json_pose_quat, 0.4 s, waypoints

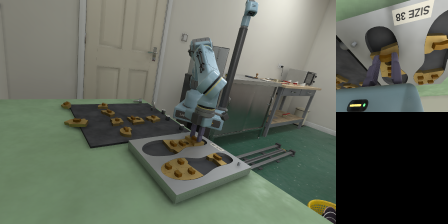R 706 126 55, 0 0 -100, 60 80 0, 26. Camera 1356 172 336, -92 -25 -31, -31 94 17
{"arm": {"position": [0.706, 0.126, 0.055], "rotation": [0.002, 0.316, 0.949, 0.000], "gripper": 0.026}}

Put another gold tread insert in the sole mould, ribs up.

{"arm": {"position": [0.706, 0.126, 0.047], "rotation": [0.002, 0.316, 0.949, -0.001], "gripper": 0.000}}
